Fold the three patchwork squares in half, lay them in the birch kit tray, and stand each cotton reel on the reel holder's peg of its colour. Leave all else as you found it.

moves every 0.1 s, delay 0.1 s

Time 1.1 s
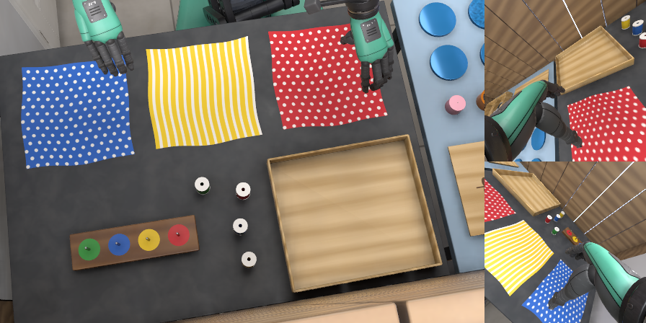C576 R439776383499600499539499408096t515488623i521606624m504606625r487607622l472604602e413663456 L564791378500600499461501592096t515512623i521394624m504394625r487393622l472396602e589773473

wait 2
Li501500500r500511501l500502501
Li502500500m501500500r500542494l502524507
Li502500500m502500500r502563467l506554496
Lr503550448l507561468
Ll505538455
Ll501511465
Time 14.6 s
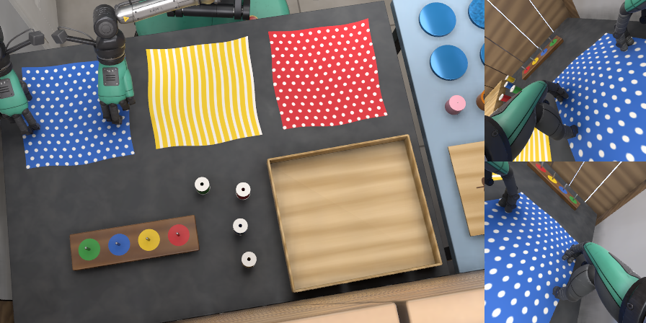C576 R379828365500600499523499403061t515509624i523585626m506585625r490540566l479539559e360782471 L429828370499600499498501600062t515492624i524415626m506415625r490460566l479461559e509775428

R500502499t500505500i500496500m500495500 L500503499t499494500i500504500m500505500
R501501497m500495500 L500502497500500499500i500504500
R501501496t500505500i500495500m500495500 L500502496t500494500i500505500m500505500
R501501496t500505500i500495500m500495500 L500502496i500505500m500505500
R501501496i500495500m500495500 L501502496t500495500i500505500m501505500
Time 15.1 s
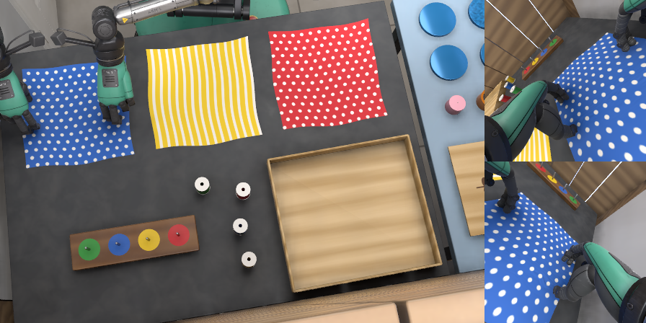C576 R379828364500600499523499403053t515511624i523579626m506579625r490540566l479539559e361782470 L429828369500600499498501600055t515490624i524421626m506420625r490460566l479461559e508775428

R501501496t500505500i500495500m500495500 L501502496i500505500m501505500
R501501496i500494500m500495500 L500502496t500495500i500506500m500505500
R501501496t500505500i500494500m500495500 L500502496i500506500m500505500
R501501496t501505500i500494500m500494500 L501502496t501495500i500506500m500505500
R500501496t501506500i500494500m500494500 L501502496t501494500i500506500m500505500
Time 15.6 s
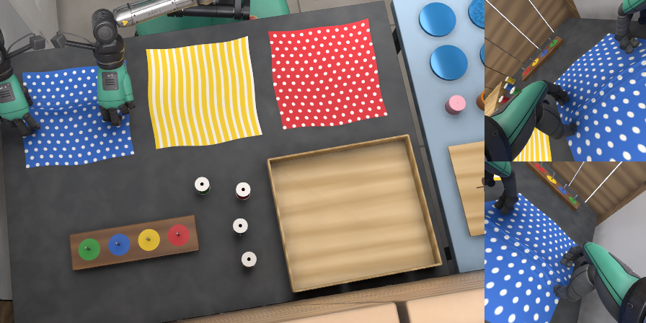C576 R380828362500600499523499403043t514513624i523570626m506572626r490540566l479539559e362783468 L429828367500600498498502600045t515487624i524428626m506428625r490460566l479461559e507775428

R500501496i500494500m500494500 L500502496i500506500m500505500
R501501496t500506500i500494500m500494500 L500502496t500494500i500507500m500505500
R501502496t500506500i500494500m500494500 L500502496t500494500i500507500m500505500
R501502496t500507500i500494500m500494500 L500503497t500494500i500507499m500505500
R501502496t500503500i500494500m500494500 L500503497t500494500i499508499m500505500
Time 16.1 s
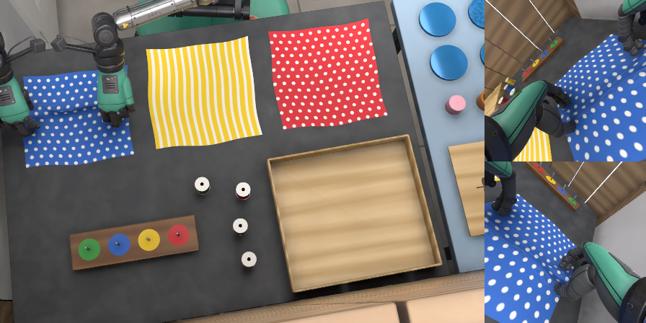C576 R380828360500600499523499403031t515516625i523561626m506563626r490540566l479539559e363783467 L429827365500600498498502600032t515482625i524436626m506436625r490460566l479461559e506775428

R500502496i500494499m500494499 L500503497t500493500i499507499m500505500
R500502496i500493499m500493499 L500503495t501498500i500505500m500505500
R501502496i500494500m500494500 L500503495i500504500m500505500
R501502495m500495500 L501503495i500504500m500505500
R501502495i500495500m500495500 L501502495i500505500m500505500
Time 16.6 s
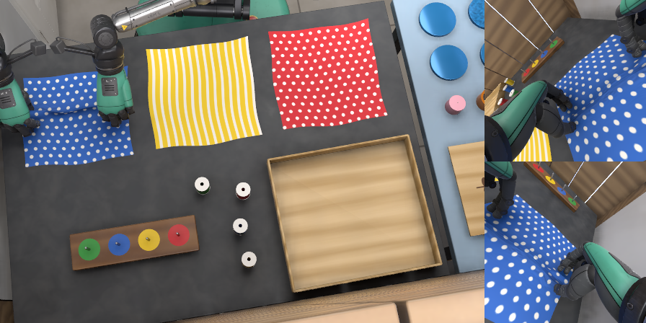C576 R381828358500600499523499403025t514513625i524552626m506554626r490540566l479539559e364784465 L429828364500600499498501600026t514485625i524445625m506443625r490460566l479461559e505774429

R500502495i500495499m500494500 L501502494i500505500m500505500
R500502496m500495500 L500502495i500505500m500506500
Rt501512499m500498499r500500499 L500502496i500505499m500505500
Rt501521497i498494498m499495497r500500497l500500499 Lt501491499i500502499m500501499
Rt502529494i497491496m499492495l501500497 Lt501483498i499504499m499504498r500500499
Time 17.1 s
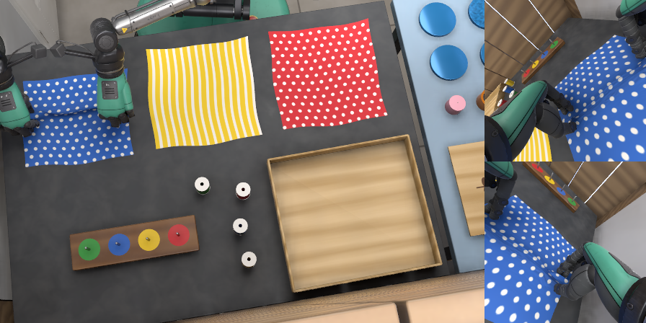C576 R381828357500600499523499403011t515521624i523546624m506547624r490540565l479539559e365784464 L429828363500600499498501600018t515484625i524452625m506450625r490460566l479461559e504774429

Rt502526494i497491496m499491495r500500497 Lt502475496i498506498m499507496r500500497l500500498
Rm499492497r500500497l501501497 L501502499t503473493i497509496m499509495l501500497
Rt502518495m499492497r500500497 Lt502479494i497509496m499508496r500500497
R500501499t502519494i496494497r500500497l500500498 Lt501483494m499508497r500500497l501499497
Rt502520494r500500497l500500498
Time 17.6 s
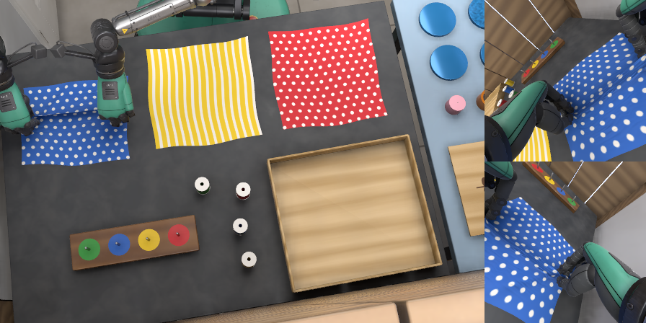C576 R381828357500600499523499403000t515530624i524544623m506543624r490540561l479540555e365784464 L429828363500600499498501600000t516468623i524456624m506457623r490460562l479461556e504774429

R500501500m499494496l500500498 Lt502482495r500500497l500500498
Ri498493497r500501497l500501498 Lr500500497l500500498
Lt502481494i496507497l500500498
Rl500501499 Lr499499497l500499498
Rr499501499l500501499
Li497508496l500499499
